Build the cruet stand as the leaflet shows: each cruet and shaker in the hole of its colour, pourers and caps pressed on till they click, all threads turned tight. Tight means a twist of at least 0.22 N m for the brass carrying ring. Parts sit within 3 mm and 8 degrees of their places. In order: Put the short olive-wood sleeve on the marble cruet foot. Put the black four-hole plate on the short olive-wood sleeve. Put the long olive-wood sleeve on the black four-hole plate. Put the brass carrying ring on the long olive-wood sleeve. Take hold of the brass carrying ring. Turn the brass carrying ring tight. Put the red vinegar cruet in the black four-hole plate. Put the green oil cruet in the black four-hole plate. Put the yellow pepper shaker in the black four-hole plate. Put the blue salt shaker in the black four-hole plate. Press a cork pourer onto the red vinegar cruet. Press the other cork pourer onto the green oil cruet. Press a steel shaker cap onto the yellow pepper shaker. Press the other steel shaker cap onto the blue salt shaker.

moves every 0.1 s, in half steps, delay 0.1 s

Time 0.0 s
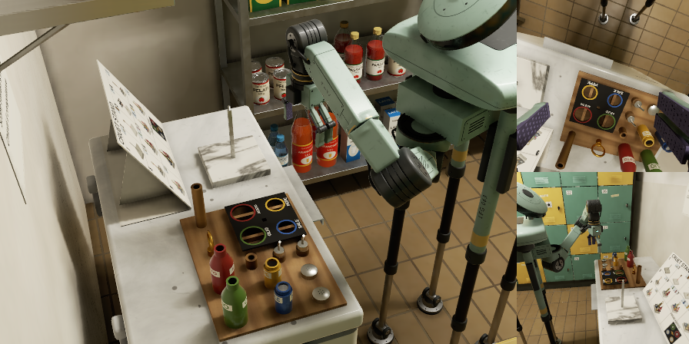C540 R523731564500600500558500419120e566713498

hold
R500494500
R500480500e500482500
R500466500e500466500
R500460500e500458498
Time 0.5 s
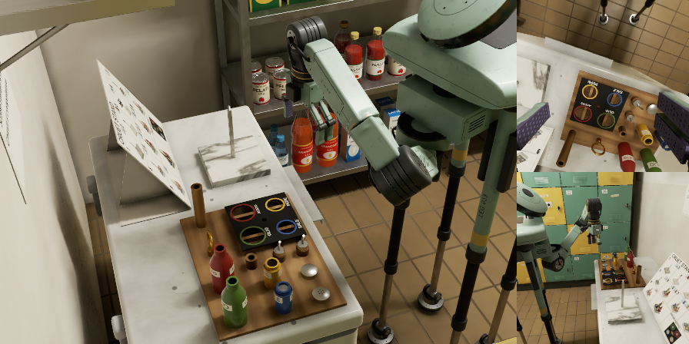C540 R523726564500600500558500419120e566709498

R500470500e500468498
R500486500e500484498
hold
hold
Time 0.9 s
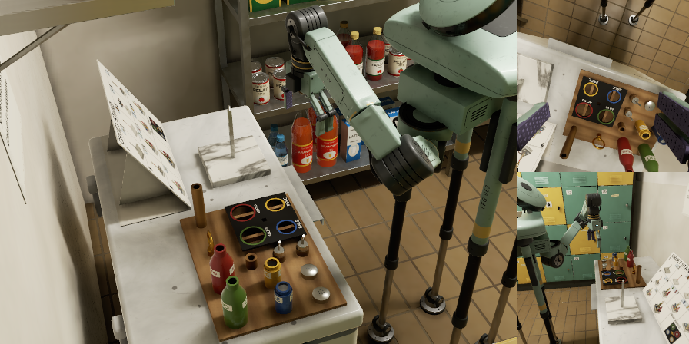C540 R523723564500600500558500419120e566705498

hold
hold
B500500497
B498501485
B495503468
